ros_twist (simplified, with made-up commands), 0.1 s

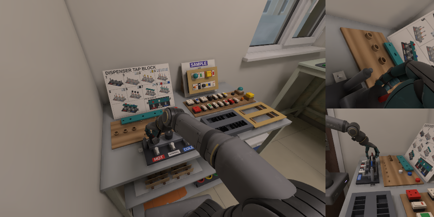R 396 114 73, 0 0 -100, 84 55 -1, 44, tips 12 11 104, 18 68 106, 3 68 106. Camera 24 142 537, 77 -15 -62, -20 -98 0

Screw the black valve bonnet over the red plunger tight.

twist: {linear: {x: 0.005, y: 0.000, z: -0.005}, angular: {x: -0.02, y: 0.02, z: 1.50}}
gripper: {position: 0.045}
thumb: {thumb_x: 0.000, thumb_y: 0.000, thumb_z: 0.000}
index: {index_x: 0.000, index_y: 0.000, index_z: 0.000}
middle: {middle_x: 0.000, middle_y: 0.000, middle_z: 0.000}
